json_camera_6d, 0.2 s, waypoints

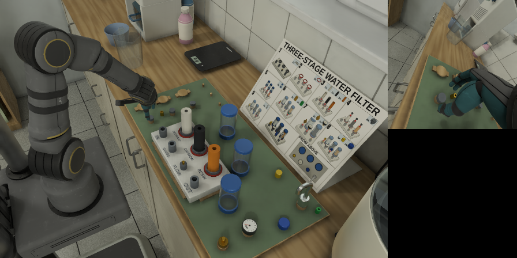R -156 -61 1105, 1 69 72, 4 -72 69, 44, tips 13 11 105, 18 68 105, 3 68 105. Base. Camera 822, -1 -69 -72
{"arm": {"position": [-0.156, -0.061, 1.105], "rotation": [-0.999, -0.024, 0.034, 0.041, -0.720, 0.692], "gripper": 0.044, "thumb": [0.013, 0.011, 0.105], "index": [0.018, 0.068, 0.105], "middle": [0.003, 0.068, 0.105]}, "base": [0.000, 0.000, 0.000]}

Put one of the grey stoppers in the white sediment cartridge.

{"arm": {"position": [-0.155, -0.057, 1.110], "rotation": [-0.999, -0.024, 0.034, 0.041, -0.720, 0.692], "gripper": 0.041, "thumb": [0.013, 0.015, 0.105], "index": [0.018, 0.065, 0.105], "middle": [0.003, 0.066, 0.105]}, "base": [0.000, 0.000, 0.000]}
